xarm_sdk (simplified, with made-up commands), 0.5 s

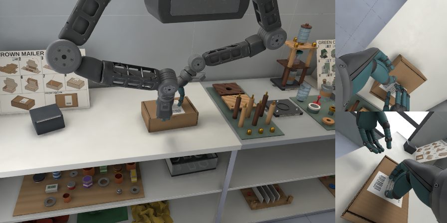R 109 1 94, -4 1 -100, 8 100 0, 39, tips 15 20 124, 21 74 125, 4 74 126, -12 75 122. L 33 97 137, 82 -28 -50, 48 -16 86, 21, tips 15 -29 124, 21 -64 125, 3 -64 125, -12 -64 122. Base. Camera -872 456 762, 77 -33 -55, -37 -93 5
right.set_servo_cartesian([108.5, 1.0, 93.5, 179.9, -2.5, 175.5])
right.set_gripper_position(349)
right.move_thumb(15.0, 19.8, 123.8)
right.move_index(20.9, 74.3, 125.2)
right.move_middle(4.2, 74.1, 125.8)
right.move_ring(-12.4, 75.2, 121.6)
left.set_servo_cartesian([33.3, 96.6, 136.7, 120.3, -0.2, 71.3])
left.set_gripper_position(183)
left.move_thumb(14.7, -28.7, 124.4)
left.move_index(21.1, -64.4, 125.3)
left.move_middle(3.5, -64.4, 124.8)
left.move_ring(-12.2, -64.4, 121.8)
base.move(0.0, 0.0, 0.0)

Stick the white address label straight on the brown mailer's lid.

right.set_servo_cartesian([106.9, 0.4, 94.0, 179.9, -2.5, 175.5])
right.set_gripper_position(358)
right.move_thumb(15.1, 19.6, 123.8)
right.move_index(20.8, 74.3, 125.2)
right.move_middle(3.4, 75.2, 125.6)
right.move_ring(-12.4, 75.4, 121.6)
left.set_servo_cartesian([58.3, 201.1, 165.5, 120.1, -0.5, 66.2])
left.move_thumb(14.7, -28.9, 124.4)
left.move_index(21.1, -64.3, 125.3)
left.move_middle(3.5, -64.5, 124.8)
left.move_ring(-12.2, -64.6, 121.9)
base.move(0.0, 0.1, 0.0)
